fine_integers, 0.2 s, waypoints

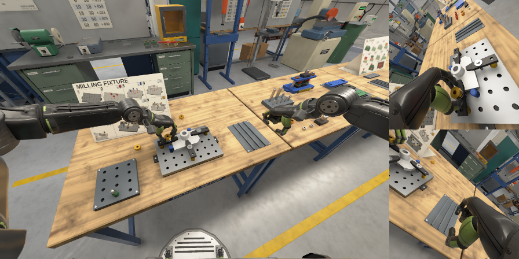R 491 -333 165, 0 0 -100, 91 42 0, 21, tips 16 21 106, 17 72 108, 6 44 74, -10 40 66, -21 39 60. L 518 117 93, -1 1 -100, -63 78 1, 34, tips 15 -22 124, 24 -71 125, 6 -72 125, -10 -40 65, -21 -39 58. Base. Head -1 46. Camera 104 -3 570, 69 -1 -72, -2 -100 0
49150,-33272,16520,16942,26444,70,2148,1644,2149,10615,1694,7214,10792,635,4380,7402,-955,4014,6566,-2136,3908,5985,51782,11699,9344,10433,-29605,-185,3375,1532,-2241,12396,2428,-7076,12501,622,-7155,12511,-973,-4018,6471,-2109,-3886,5835,0,0,0,-177,8041

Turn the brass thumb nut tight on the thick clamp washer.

49101,-33273,16537,16937,26443,62,2126,1670,2187,10686,1696,7218,10788,636,4381,7413,-957,4017,6566,-2121,3909,5999,51671,11617,9355,14199,-27973,-196,3348,1542,-2216,12398,2427,-7082,12499,624,-7201,12511,-980,-4027,6529,-2119,-3901,5945,-5,5,2,-179,8041
